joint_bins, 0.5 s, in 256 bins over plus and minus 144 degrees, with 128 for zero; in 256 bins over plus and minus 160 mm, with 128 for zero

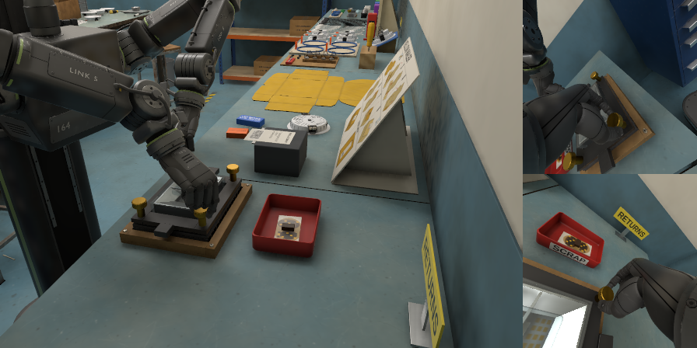R joints 127 30 -133 113 70 -53 92, 540 -121 77, 0 1 -100, 100 -6 0, 11, tips 12 23 104, 12 55 105, 6 37 53, -8 35 48, -18 34 43. L joints 131 31 -132 128 105 -21 5, 382 14 77, 1 1 -100, -22 97 1, 12, tips 13 -21 105, 13 -53 105, 5 -38 53, -8 -34 48, -18 -34 44. Torso joints 561. Base. Camera 929 -600 473, -43 77 -47, 87 49 -1

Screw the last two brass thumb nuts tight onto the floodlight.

127 114 127 115 148 110 156 0 128 128 128 128 128 128 128 128 128 128 128 128 128 128 128 111 124 146 111 145 96 78 0 127 129 129 128 128 128 128 128 128 128 127 127 128 127 127 128 128 128 128
